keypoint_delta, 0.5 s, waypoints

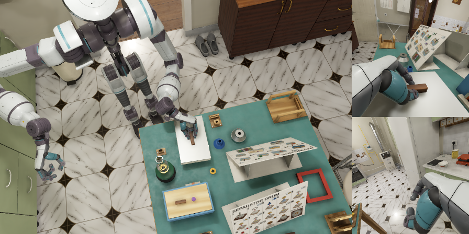R -677 1325 277, 57 70 -43, -60 0 -80, 11, tips 24 36 133, 26 81 136, 9 54 93. L -10 1554 543, 15 77 -62, -98 2 -21, 0, tips 29 -41 154, 30 -76 156, 8 -43 95. Base. Camera 1661, -6 92 39, 100 7 0

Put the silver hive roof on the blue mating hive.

R500500500503500505497500497t500500500i500499500m500500500 L504490499498500501498500500t502486496i499513496m500500500 B500500500
